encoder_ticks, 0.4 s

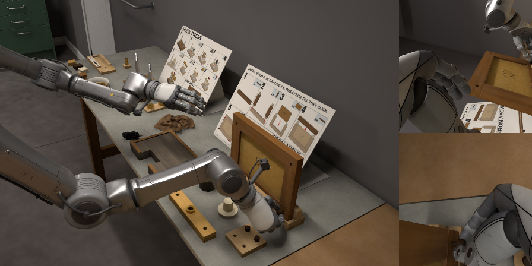R joints 33 13 18 67 -3 -65 112, 782 -483 60, 76 32 -57, -8 -82 -57, 2, tips 16 37 134, 17 64 135, 7 48 71, -11 45 62. L joints 47 24 -60 81 12 2 0, 742 -103 205, 73 -48 -49, 13 80 -59, 54, tips 13 -16 134, 25 -86 135, 6 -86 135, -11 -87 131. Torso joints 830. Base. Camera 212 -1024 791, 43 73 -53, 86 -51 0
2424,2201,2257,2808,2011,1312,3327,2,16,37,134,17,64,135,7,48,71,-11,45,62,2581,2323,1369,2975,2187,2072,2050,54,13,-16,134,25,-86,135,6,-86,135,-11,-87,131,830,0,0,2048

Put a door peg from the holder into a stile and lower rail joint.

2432,2203,2256,2792,2010,1320,3330,0,17,50,130,19,51,131,7,48,69,-11,47,60,2582,2322,1369,2973,2187,2073,2050,54,13,-16,134,25,-85,135,6,-86,135,-11,-87,131,830,0,0,2048
